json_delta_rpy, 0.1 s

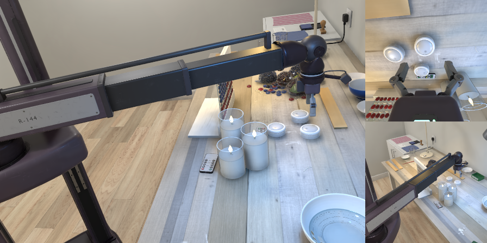R 420 838 95, 0 0 -100, 70 -71 0, 70. Camera 968 100 600, -77 41 -48, 54 82 -17

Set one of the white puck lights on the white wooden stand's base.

{"arm": {"position": {"x": -0.1, "y": 0.1, "z": -9.6}}}
